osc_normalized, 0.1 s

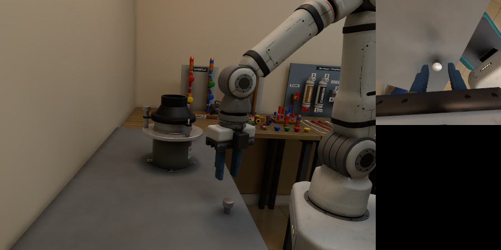R 353 189 917, 0 0 -100, -65 -76 0, 36. Camera 268 748 1175, 32 -91 -25, -94 -34 6

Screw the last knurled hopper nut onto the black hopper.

[-0.020, 0.026, -0.058, -0.001, 0.001, 0.014, 0.34]
